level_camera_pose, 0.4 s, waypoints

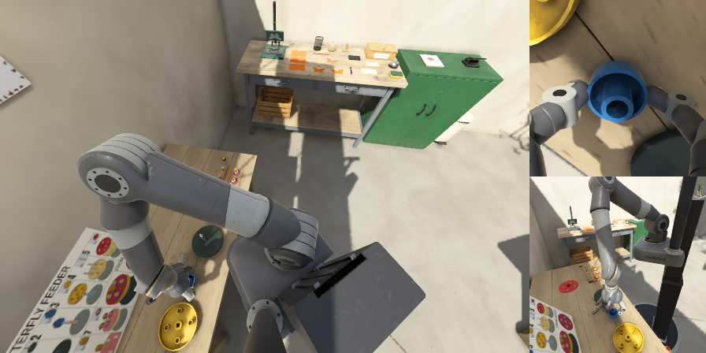R -335 892 26, -1 100 0, -65 0 76, 49, tips 0 -38 175, 30 106 171, 0 34 178, -30 111 168. Base. Camera 943, 0 84 53, 100 0 0
R416723256499600500435500576049t500500500i500500500m500500500r500500500 B500500500

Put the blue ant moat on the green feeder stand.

R420706271500600500435500576034t500522494i500502498m500466488r500491505
